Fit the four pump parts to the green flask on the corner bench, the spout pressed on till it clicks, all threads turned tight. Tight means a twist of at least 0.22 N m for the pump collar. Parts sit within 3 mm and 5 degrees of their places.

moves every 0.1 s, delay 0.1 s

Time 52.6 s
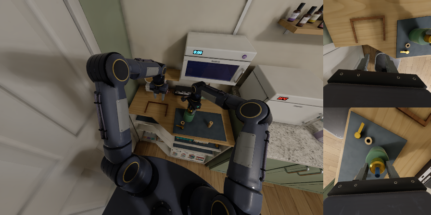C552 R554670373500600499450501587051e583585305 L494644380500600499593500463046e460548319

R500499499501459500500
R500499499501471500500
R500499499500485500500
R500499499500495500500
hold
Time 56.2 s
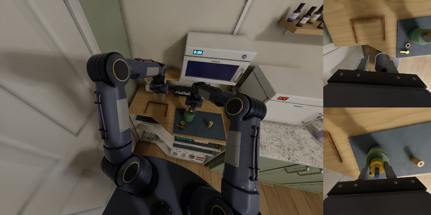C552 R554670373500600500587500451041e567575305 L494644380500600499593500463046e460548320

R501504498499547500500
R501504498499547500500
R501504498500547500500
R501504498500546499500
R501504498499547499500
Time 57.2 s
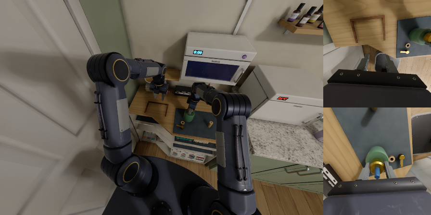C552 R554671373500600500444500417041e553573305 L494644380500600499593500463046e460548320

R501504498499547500500
R501504498499547500500
R499504497499540500500
R499504497499522500500
hold
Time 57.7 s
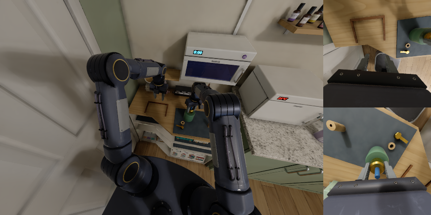C552 R554671373500600500402500482041e547574305 L494644380500600499593500463046e460548320

R501504498500502500500
R500499499500500500500
hold
hold
hold
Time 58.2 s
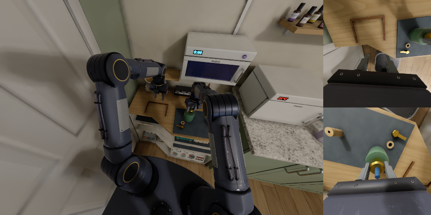C552 R554671373500600500402500482041e547574305 L494644380500600499593500463046e460548319

hold
R500499499500500500511
hold
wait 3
R501500499
R501500499500489500500
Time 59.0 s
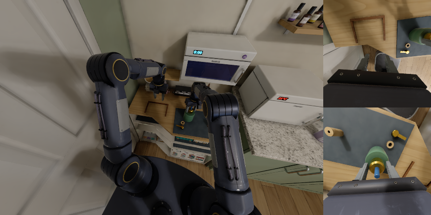C552 R554670373500600500402500482052e547574305 L494644380500600499593500463046e460548319

R501500498500468500500
R500495499500461500500
R500488499500472500500
R500477498500484500500
R499464496500488500500
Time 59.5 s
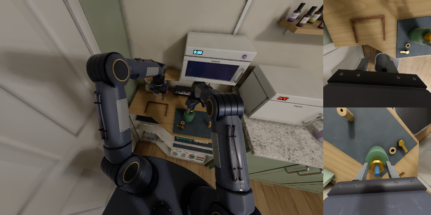C552 R554666373500600500422500437052e550571303 L494644380500600499593500463046e460548319

R496459492500488501480
R491464486500488501500
R485480477500488500500
R480499467500487499500
R478517464500487500500
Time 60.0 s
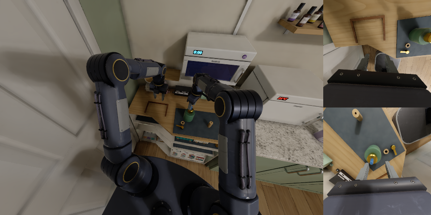C552 R548653364500600500439500421032e550558293 L494644380500600499593500463046e460548319

R479531467500487500500
R483542473500487500500
R488547480500488500500
R492547486500488500500
R496542492500487500500
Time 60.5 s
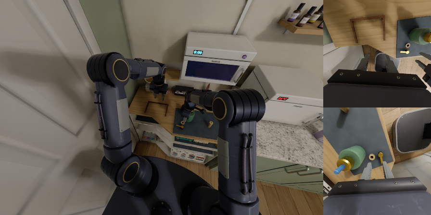C552 R540675351500600500460500409032e546561296 L494644380500600499593500463046e460548320

R499535495500487501500
R499526497500488501500
R500518498501491500500
R500511499
R500506499500499500500
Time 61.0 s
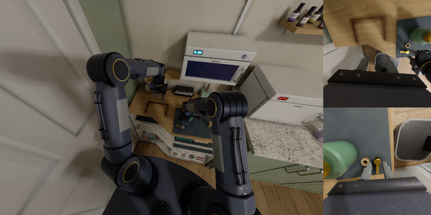C552 R539688350500600500477500403032e547568301 L494644380500600499593500463046e460548319

hold
hold
hold
R500503499
R500508498
R500512498
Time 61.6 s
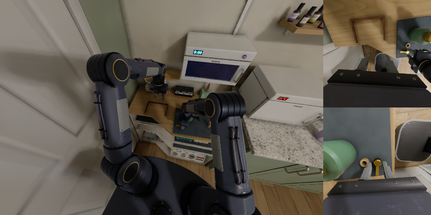C552 R539690350500600500477500403032e546570303 L494644380500600499593500463046e460548319

R500514498
R500512499
R500508499
hold
hold
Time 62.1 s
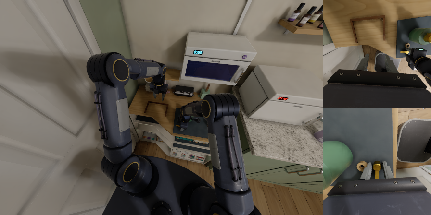C552 R539696350500600500477500403032e546573305 L494644380500600499593500463046e460548319

R501499499500500500468
hold
hold
hold
hold
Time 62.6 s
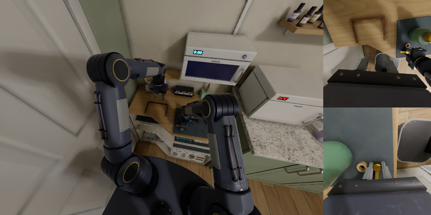C552 R539696350500600500477500403023e546573305 L494644380500600499593500463046e460548319

hold
R500492499
R500482499e506489494
R501468501
R503456503
R505449506
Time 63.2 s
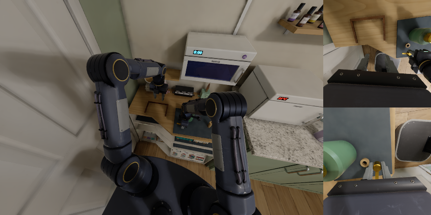C552 R539683351500600500477500403023e548565300 L494644380500600499593500463046e460548319

R508449509
R511452515
R515455522
R520462528
R521472530
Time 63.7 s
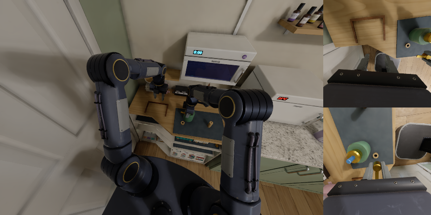C552 R548657363500600500477500403023e553559294 L494644380500600499593500463046e460548320

R519481528
R516487524
R513493517
R509499511
R505504506
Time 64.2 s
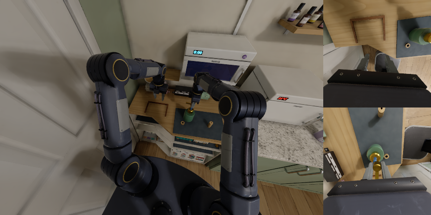C552 R554653373500600500477500403023e556565300 L494644380500600500593500463046e460548319

R502505502
R500503499
hold
hold
hold
R500504498
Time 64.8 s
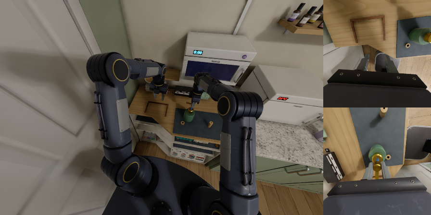C552 R555654373500600500477500403023e556566300 L494644380500600499593500463046e460548319

R499509498
R499511498
R500511499
R500510499
R500508499
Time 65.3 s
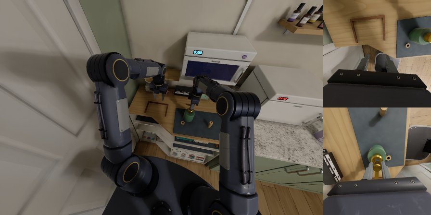C552 R554659373500600500477500403023e556568302 L494644380500600500593500463046e460548320

R500511498
R500513498
R500513498
hold
hold
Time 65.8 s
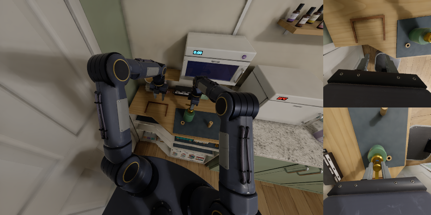C552 R554659374500600500477500403023e556568303 L494644381500600500593500463046e460548320

R500507498
R500502498500500500512
R500501498
hold
hold
hold
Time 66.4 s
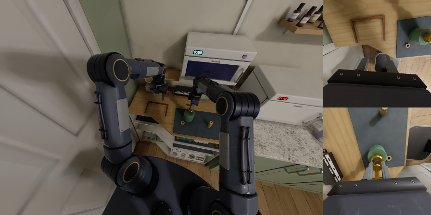C552 R554660373500600500477500403035e556568302 L494644380500600499593500463046e460548319

hold
R500497498500500500515
R500492499
R500485499
R500472496
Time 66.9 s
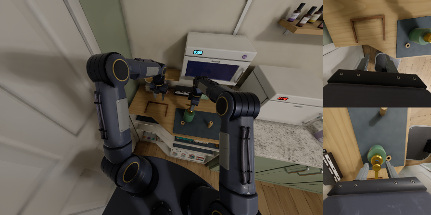C552 R554657373500600500477500403050e556567301 L494644380500600499593500463046e460548319

R498461492
R494462483
R490472473
R489483468
R488491468
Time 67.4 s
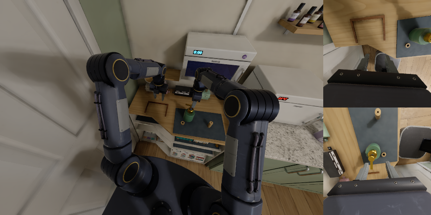C552 R551641365500600501477501403050e555554289 L494644380500600499593500463046e460548319

R491498475
R495500484
R498501492
hold
R500499499
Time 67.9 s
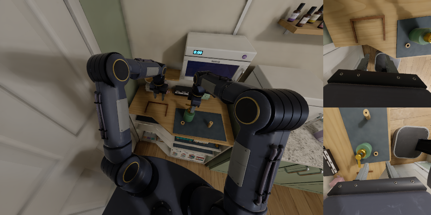C552 R547640356500600500477500403050e555549284 L494644380500600499593500463046e460548320

hold
hold
hold
hold
hold
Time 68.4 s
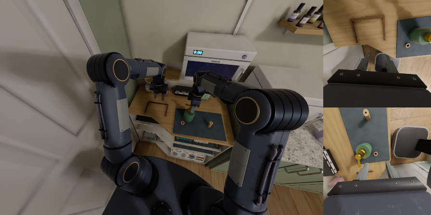C552 R547640356500600500477500403050e555549284 L494644380500600499593500463046e460548320

hold
hold
hold
hold
hold
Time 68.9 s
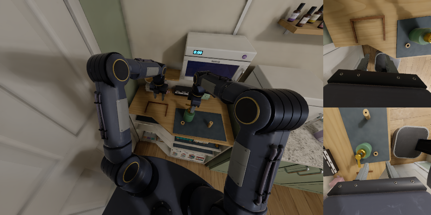C552 R547640356500600500477500403050e555549284 L494644380500600499593500463046e460548320

done
